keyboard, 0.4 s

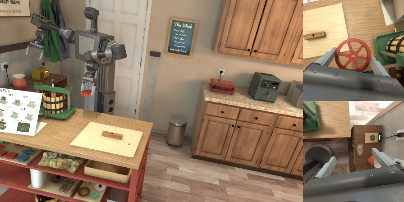R -1009 521 1989, -26 94 -21, -96 -27 -1, 110. L -414 643 1577, -9 95 -28, -85 8 53, 99. Base. Camera 908, 5 38 92, 99 -13 0

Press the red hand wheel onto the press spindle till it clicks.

L> a96 r42 w38 e15 x18
